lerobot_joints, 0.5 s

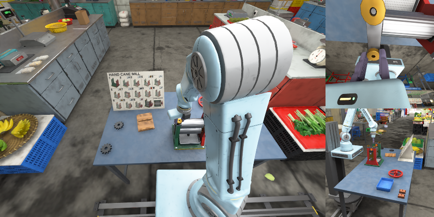R joints -44 17 -35 133 6 41 148, 395 84 249, 0 0 -100, 32 -95 0, 27. Torso joints 595. Base. Head 0 49. Camera 18 185 779, 65 0 -76, 0 -100 0
{"j1.pos": -44.1, "j2.pos": 16.6, "j3.pos": -35.0, "j4.pos": 132.6, "j5.pos": 5.9, "j6.pos": 40.7, "j7.pos": 147.5, "grip.pos": 38, "t1.pos": 594.8, "forward.pos": 0.0, "left.pos": 0.0, "turn_left.pos": 0.0, "pan.pos": -0.1, "tilt.pos": 49.3}

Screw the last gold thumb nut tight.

{"j1.pos": -47.6, "j2.pos": 16.7, "j3.pos": -39.1, "j4.pos": 133.3, "j5.pos": 7.6, "j6.pos": 41.0, "j7.pos": 160.2, "grip.pos": 25, "t1.pos": 594.9, "forward.pos": -0.1, "left.pos": -0.1, "turn_left.pos": 0.0, "pan.pos": -0.1, "tilt.pos": 49.3}
